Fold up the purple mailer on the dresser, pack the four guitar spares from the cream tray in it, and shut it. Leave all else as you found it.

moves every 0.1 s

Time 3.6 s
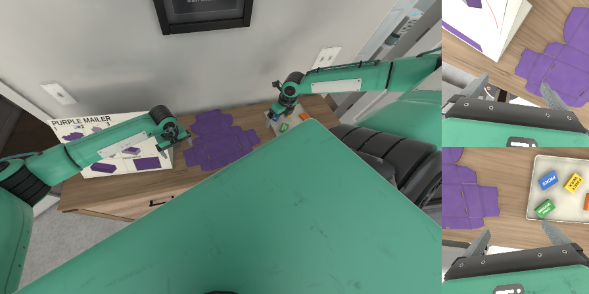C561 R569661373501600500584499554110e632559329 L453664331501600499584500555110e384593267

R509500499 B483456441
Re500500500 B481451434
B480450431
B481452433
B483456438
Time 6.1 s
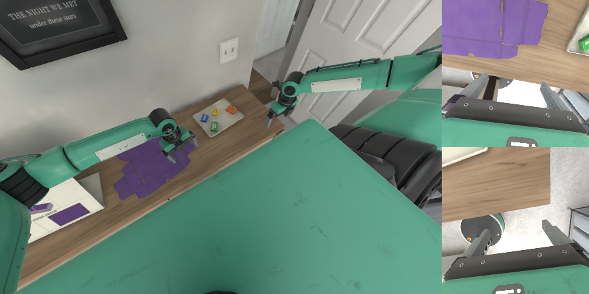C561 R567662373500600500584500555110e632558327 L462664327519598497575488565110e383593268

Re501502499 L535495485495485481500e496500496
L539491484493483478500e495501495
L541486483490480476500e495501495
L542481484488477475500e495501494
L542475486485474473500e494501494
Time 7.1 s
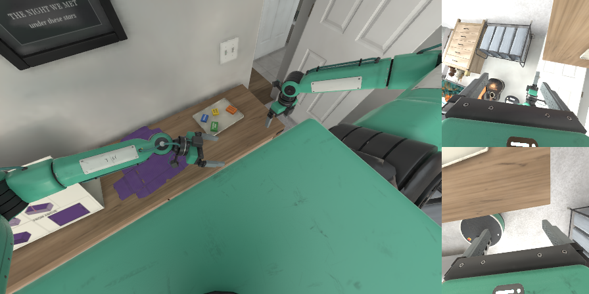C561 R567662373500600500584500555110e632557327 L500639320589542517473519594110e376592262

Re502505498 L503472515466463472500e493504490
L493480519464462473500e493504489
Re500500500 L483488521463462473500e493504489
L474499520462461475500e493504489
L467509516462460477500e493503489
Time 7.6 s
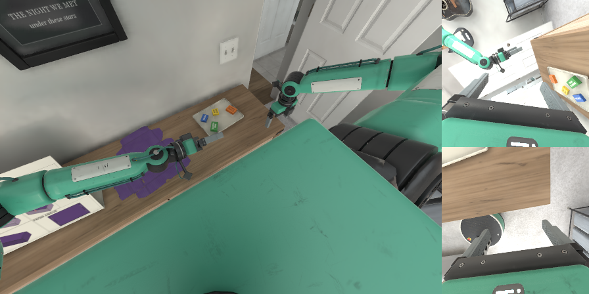C561 R567662373500600500584500555110e632558327 L492633331577525559453585525110e372592256

Re501502499 L461520510462460480500e493502490
L457529503463460481500e494501491
Re500500500 L453535494464460484500e494500492
L452539484466460487500e494499492
Re500502499 L452540474468462490500e495498493
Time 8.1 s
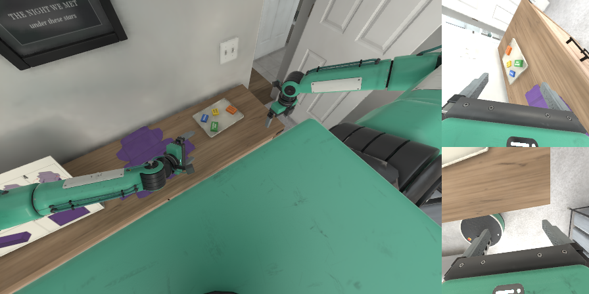C561 R567662373500600500584500554110e632558327 L468651328535554576497582443110e368593251

L455538467471464494500e495498494
Re500502500 L457535461473466497500e496498495
L459531456475468499500e496498495
L464525454478472501500e496498495
L468520455481475503500e497498497
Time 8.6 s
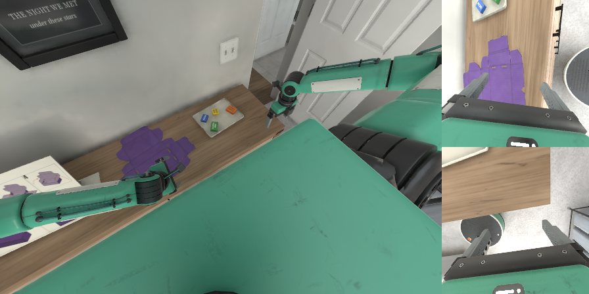C561 R567662373500600500584500554110e632558327 L447668306499585553542549423110e365593246

L472515457483478504500e498498498
L475510461485481505500e498498498
L480506465488485505500e498499498
Re500500500 L485504472491489504500e499499499
L488502479493492503500e500499499
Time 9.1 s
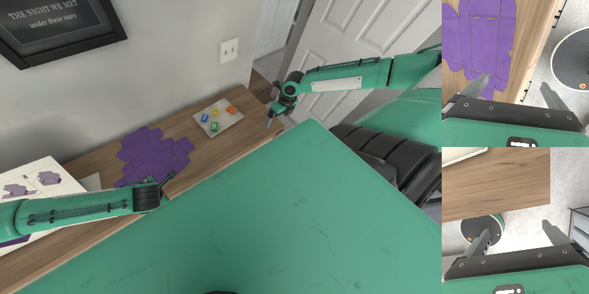C561 R567662373500600500584500554110e632557328 L436673287480594529561535429110e364592244

L492500486495494503500e499499500
L497500492e501500502
hold
hold
hold
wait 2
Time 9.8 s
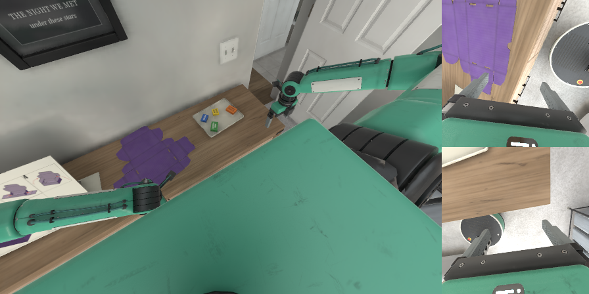C561 R567662373500600500584500555110e632557327 L435673285477594525563534430110e364592244

hold
L500498498
hold
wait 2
R499498497500499500500e503513494
R494499496500497500500e504524491
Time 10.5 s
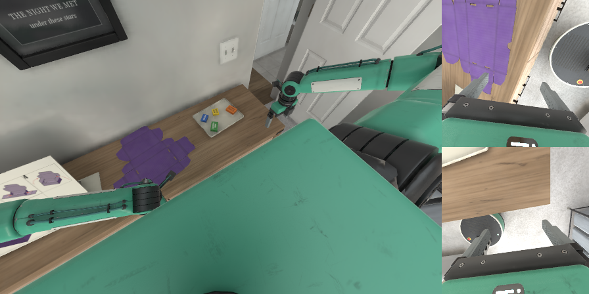C561 R567662373500600499584500555110e632559327 L435673284477594525563534430110e364592244

R489500496500496500500e503528493
R488500497500496500500e500529495
R488500497500497500500e500527495
R489501496500497500500e499527495
R489500496501497500500e498524496
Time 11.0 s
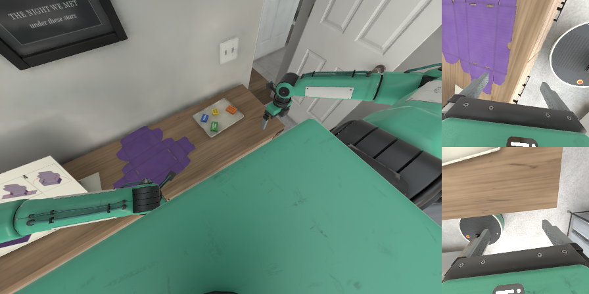C561 R561663372500600499580500560110e633572324 L435673284477594525563534430110e364592244

R490500496501497500500
R490500497500496500495
R480502495500493500500
R464504492500488500500
R452505491500484500500
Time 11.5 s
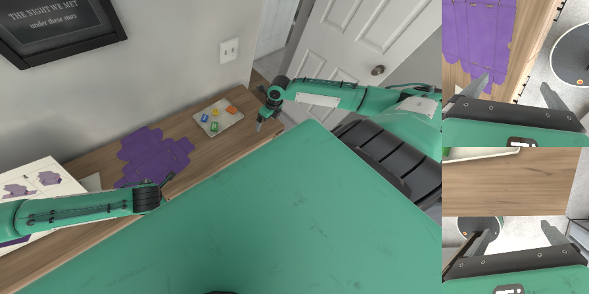C561 R551664370500600499572500570105e628587324 L435673284477594525563534430110e364592244

R449505491501483500494
R449506490501484500500 L499500499
R451506490500484500500
R451506490500484500500
R450506490500483500495
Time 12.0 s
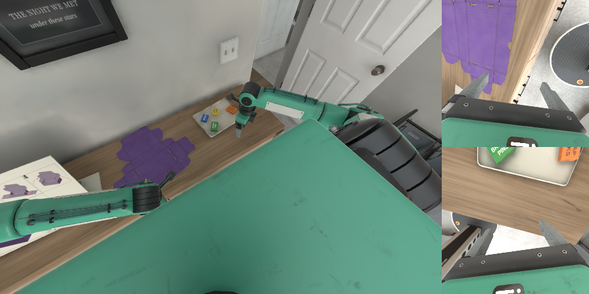C561 R524668365500600500547500588099e609611329 L435673284477594525563534430110e364592244

R451505490500484500500
R450505490500484500500
R450505490500484501500
R450506490500483501494
R450506490501483500500
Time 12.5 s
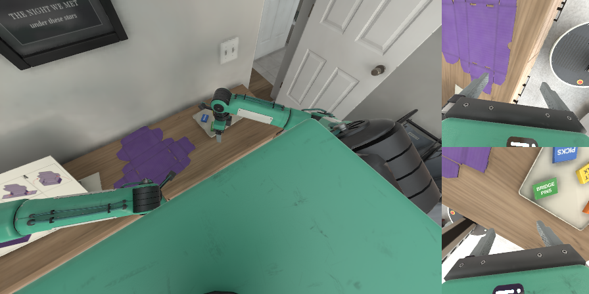C561 R497671360500600499517501598088e586622335 L435673284477594525563534430110e364592244

R451506491501484500500
R451505491500484500500
R451505490500484501495
R451505490500484501500
R451506490500484500500
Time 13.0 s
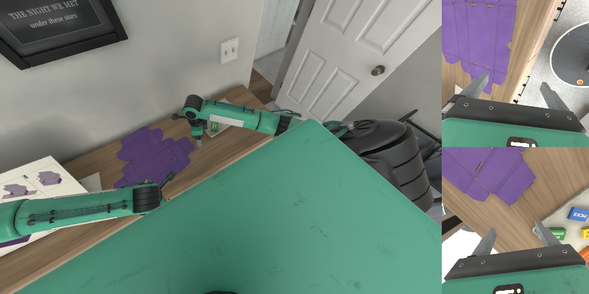C561 R471675355500600500487500599083e562627338 L435673284477594525563534430110e364592244

R451506491500484500500
R451506491500484501494
R451505491501484501500
R451505490501483501500
R452505490500483501500
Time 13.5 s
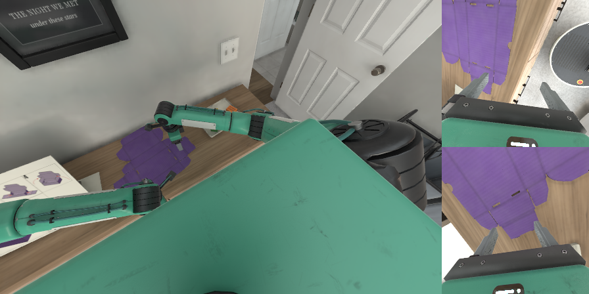C561 R444679350500600500457500590077e536626339 L436673284477594525563534430110e365592244

R451505491500484500495
R452505491501484500500
R452505491501484501500
R464504493500488501500
R485501497
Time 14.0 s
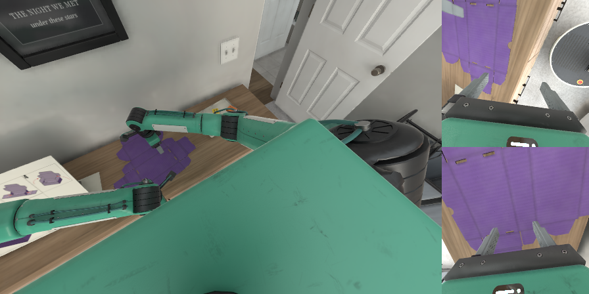C561 R419682345501600500433500575072e512620334 L436673284477594525563534430110e365592244

hold
hold
hold
R501499499
R501499498
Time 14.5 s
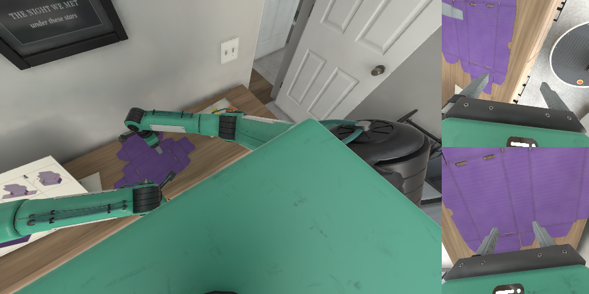C561 R419682345500600500433500574072e511620334 L436673284477594525563534430110e365592244

R502498498 L501499500
L502499500
hold
hold
R501501500 L502502500
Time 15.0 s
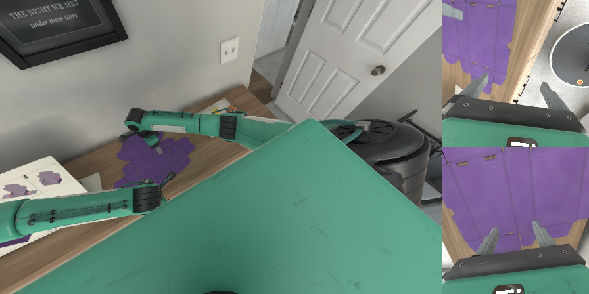C561 R419682345500600500433500574072e512621334 L436673284477594525563534430110e365592244

R499509499 L505515502501500501500
R498518498 L509530504502500501480
R497523498 L512539505502500501500
R497523499 L512538506502499502461e518523508
R498522500 L507529504502500502500
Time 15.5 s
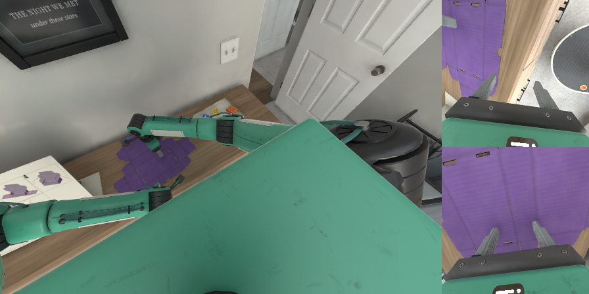C561 R417692344500600500433500574072e509622330 L440689287475593528563537432070e372603247

R500519499 L502518501503500502500
R508510492 L499510499503500502500
R516508483 L499505500
R520508480 L499502502
R520508481 L500502502
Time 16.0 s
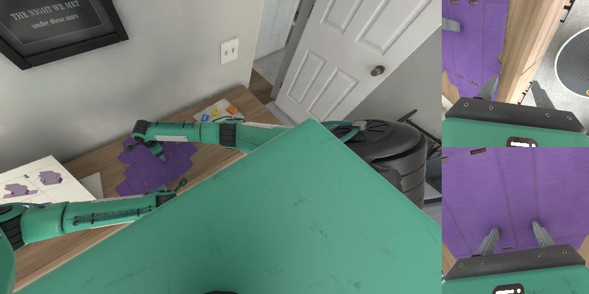C561 R421695340500600500433500574072e513626330 L440695288473591531561541433070e374606248

R520508480 L501503501
R520508479 L500503500500500501500
R520509479 L500503500501500501500
R519509481 L500502501
R514509488 L500501501
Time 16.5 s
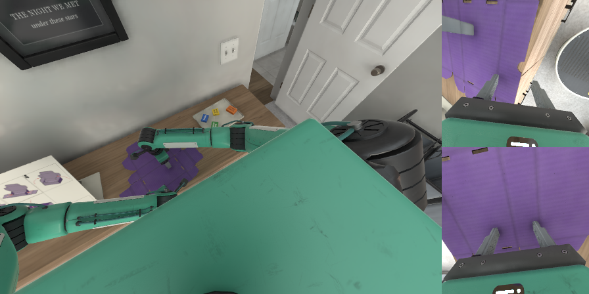C561 R429695330500600500433500574072e522631329 L439697288472591531561542433070e375607247

hold
hold
hold
hold
R502509499 L492500505
R501510500 L486499509500501500500
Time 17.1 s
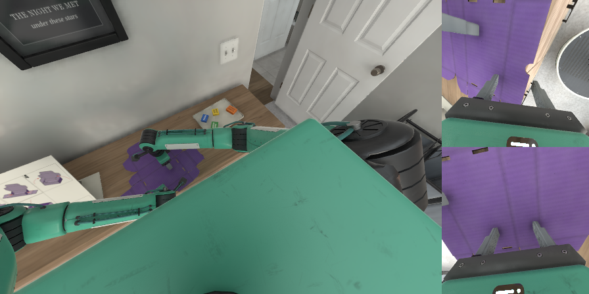C561 R429695330500600500433500574072e522631329 L436697290472591532561542433070e374607247

L490489506e492487501
L498479500500500500494e494487504
L500475500
L499478503499500500486
L497487505496500497500
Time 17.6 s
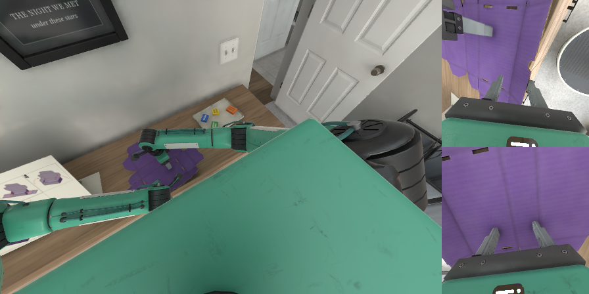C561 R429694330500600500433500575072e522631329 L435687291473591530561541432051e370601248

L494497508493500494483
L494508508490500491500
R503510496500499500500 L493515510488500489487
L494517508487499488500
R504511496 L496514506487499489489e498494502
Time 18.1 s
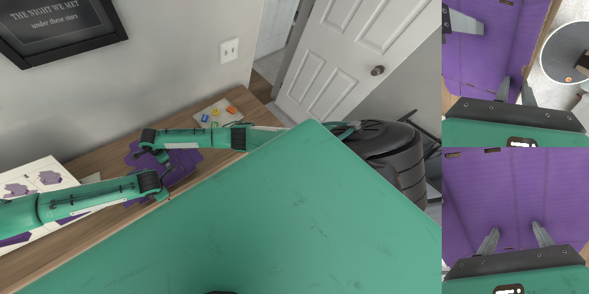C561 R429694331500600500433500575072e521631330 L433692293491599510566513426023e367596247

L498511504489499491500e500495504
R503511497 L500515501492499493490e502502502
R501504497 L500519500494499494490
R502496497 L500523500496498495490
R513486496499500502500
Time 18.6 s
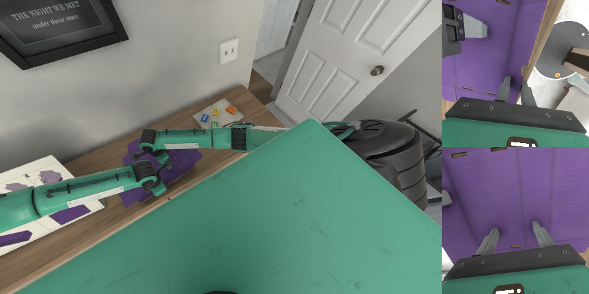C561 R430693330500600500433500574072e521631330 L432691295497600502567503426022e366593249

R526479499498501503488 L501523496497500496500
R541485505497500503500e547501515
R550493510496500504460
R553497511496500504460
R549499507497500503461
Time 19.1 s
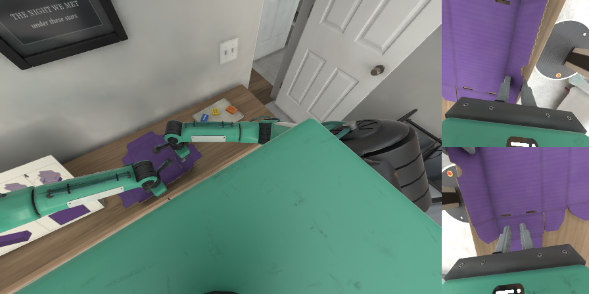C561 R453687333493600495433499575010e547631336 L432691295497600502567504425022e366593249

R531500504498500501500
hold
hold
hold
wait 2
R499501501
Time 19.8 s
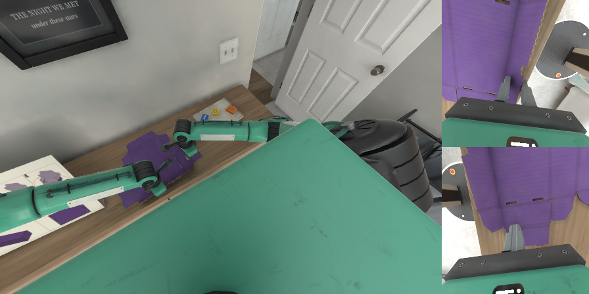C561 R458688334492599493434500575000e555631337 L432691295497600502567504425022e366593249

hold
R498501501
hold
hold
R500500501
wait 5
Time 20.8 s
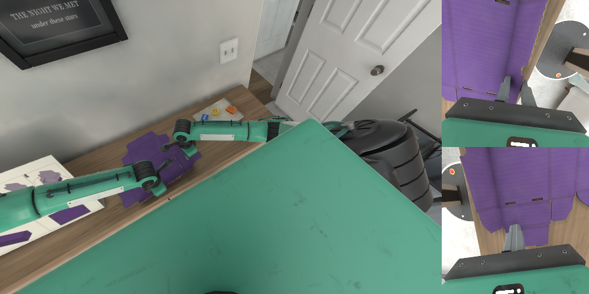C561 R458688334492599493434500575000e555631337 L432691295497600502567504425022e366593249

L501512496
L501502496
L501497495
L501495494498499497490
L502496495499499498492
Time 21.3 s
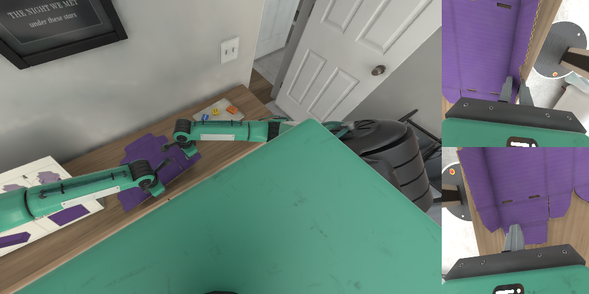C561 R459688333493599493434500575000e556630335 L433688293500600500567500425012e366592246

L502497497499500499493
L502499498499500499494
L501501499
hold
hold
hold
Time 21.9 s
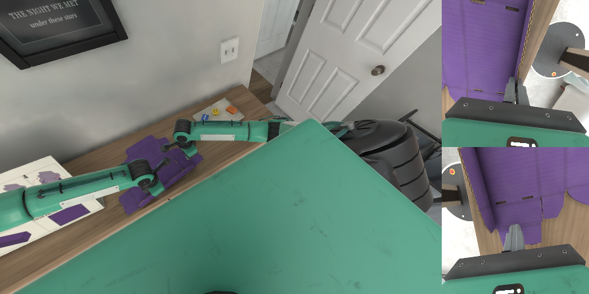C561 R459688333493599493434500575000e556631336 L433688293501600499567499425003e365591246

hold
L500502498500500500505
hold
L500505498
L500508498
L500513499
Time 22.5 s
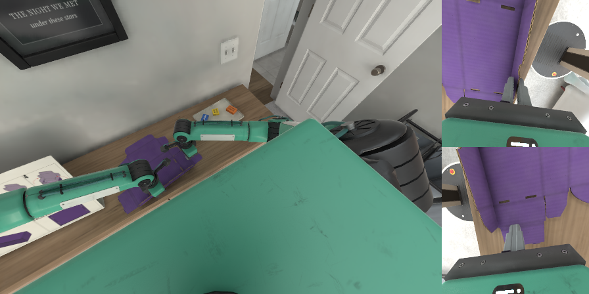C561 R459688333492599493434500575000e556631336 L433688293501600500567499425009e365592246

L499518499e505507503
L499521499
L499522498498500499494
L500522497498500499495
L501520495498500499495
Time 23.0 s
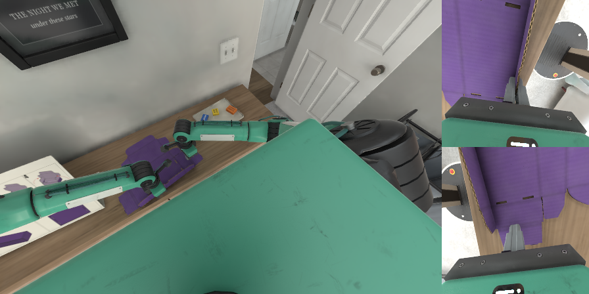C561 R459688334492599493434500575000e556631336 L433694294500600499567499425003e366594247

L501511496
L501508497
hold
hold
hold
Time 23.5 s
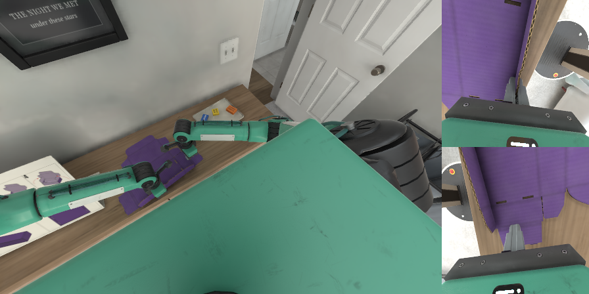C561 R459688334492599493434500575000e556631336 L433694294500600499567499426003e367594247

R520500495499500501500
R538501489
R540502479499500501500
R526502471
R504503471
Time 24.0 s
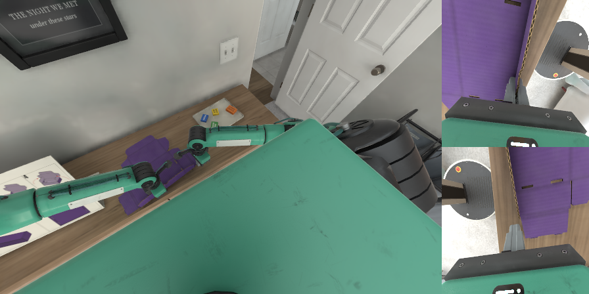C561 R473689324491599492434500575000e570631333 L432694294500600499567499426003e366594247

R483502478
R467501496501500499500
R460500513
R459499512501500499500
R462499500
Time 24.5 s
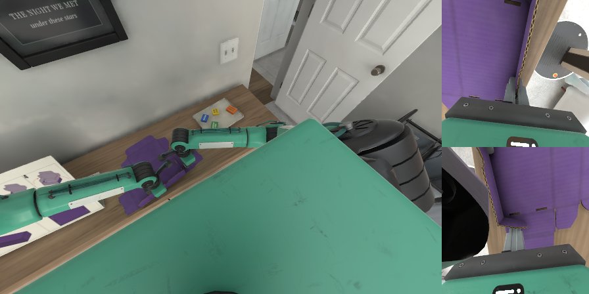C561 R455690324492599493434500575000e554634332 L433694294500600499567499426003e367594247

R472499488
R483499480
R492499477
R497500478
R499500486
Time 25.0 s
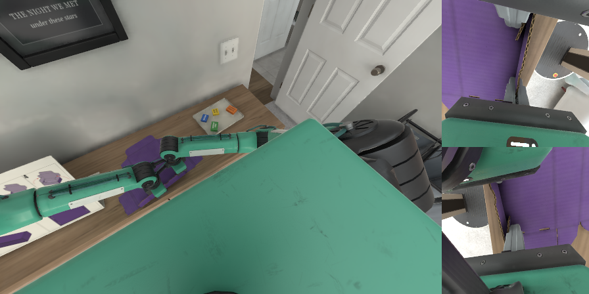C561 R449689314492599493434500575000e545636329 L433694294500600499567499426003e367594247

hold
hold
hold
R490493514496500504500
R481487530493500508500
R479487542491500511500
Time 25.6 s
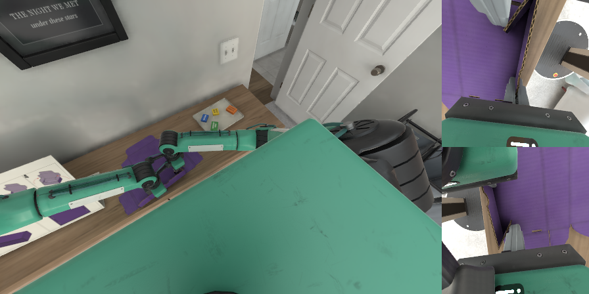C561 R444687320487598488433500575000e544635331 L433694294500600499567499425003e367594247

R484493546491500511500
R488497548491500511500
R489500549491500511500
R491503550491500512500
R492506548491500511500
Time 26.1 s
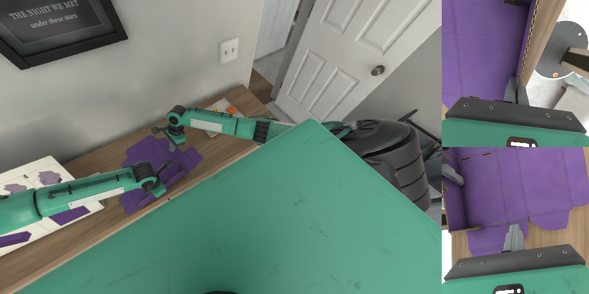C561 R437686345468590471433500574000e544631336 L433694293500600499567499425003e367594247

R493508544491500511500 L500507498
R493510537491500511500 L500505498500500499500
R495511525492501510500 L500500497502500497500
R494508513494501509500 L500494497504500495500
R493505500496500506500 L500489497507500491500
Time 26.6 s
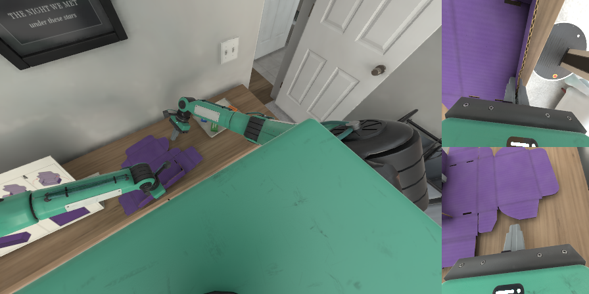C561 R434691362452577457433500575000e536629335 L433693292503600502567499425003e365594243

R490501491498500503500 L499485497509500489500
R485500484 L499486497509500489500
R480499480 L499489498507500491500
R478499479
R480499482 L501501500
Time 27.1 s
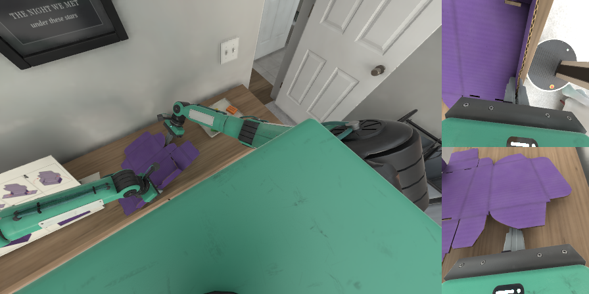C561 R425692355450575456433500575000e531630333 L432688292518597514566499425003e359591232

R486496486 L503505500498500502500
R494492491 L503507500496500504500
R500487493 L504509501493501507500
R504482494 L504512501492502509500
R509475490 L504515500492502509500e517504530
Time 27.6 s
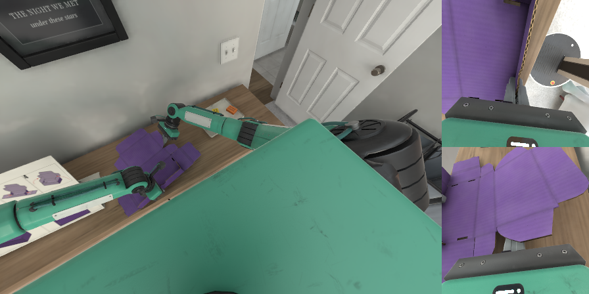C561 R422687350450575456433500575000e531631332 L433692293508599507568500427003e363594239

R514470484 L503516498491502508500
R519472477 L502513499
R523477471 L502509498496503500500
R528485464
R527493465
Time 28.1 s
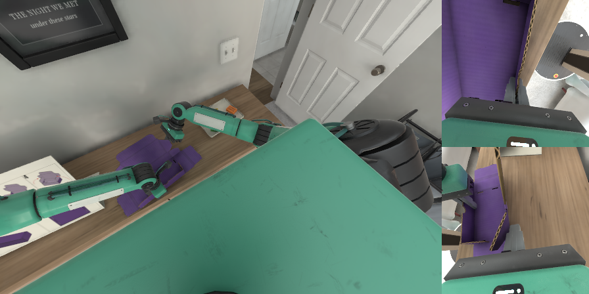C561 R432675338450575456434499575000e548635331 L432695293500600500568500426003e367594246

R504499492
R479503521
R470513535500499499500
R479524535503499496500
R503530533506500493500
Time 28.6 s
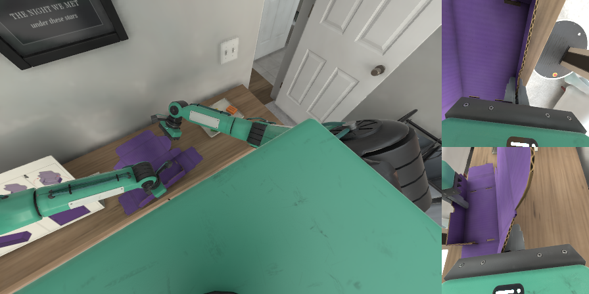C561 R426681346452576457433500574000e538632333 L433694293501600499567498425003e367594247

R525531530510501490500
R536525520511501488500
R534517507511500488500e518495508
R520508500507500492500
R507502499
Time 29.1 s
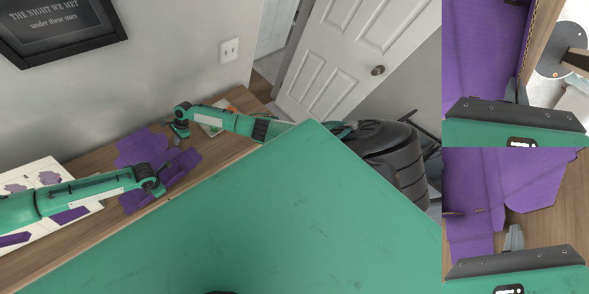C561 R439692355467590471433499574000e543630337 L432695293501600499567499425003e366594247

hold
R500500500
R500499499
R499498492504500496500
R500497484507500492500
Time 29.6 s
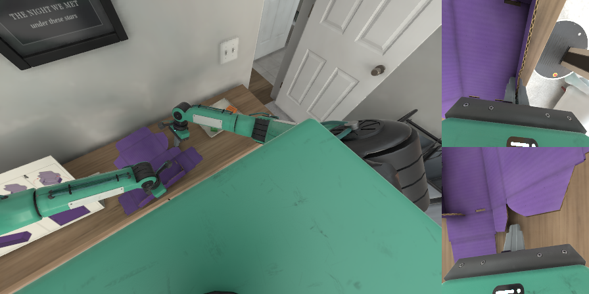C561 R439692352471592475433499574000e543629337 L433695293501600499567499425003e366594247

R503492482505500494500
R508488483
R508492479
R505496476
R499499476
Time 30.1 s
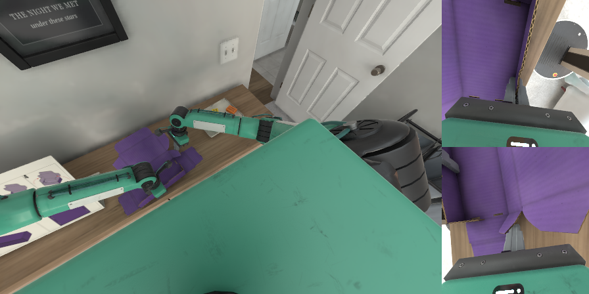C561 R442687343474594478433499575000e547630336 L433695293501600499567499426003e366594247

R494501479
R490498484
R486494489
R482497490
R480503489
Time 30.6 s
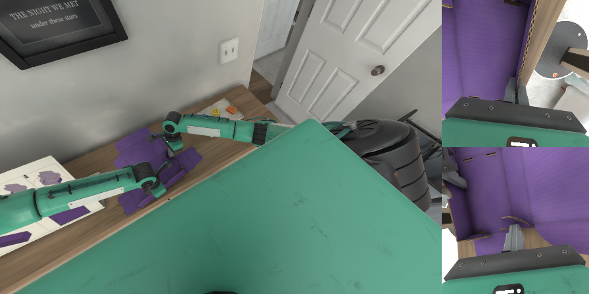C561 R435687335474594477433500575000e543632334 L433695293501600499567499426003e366594247

R479505487
R482505489
R489503493
hold
hold
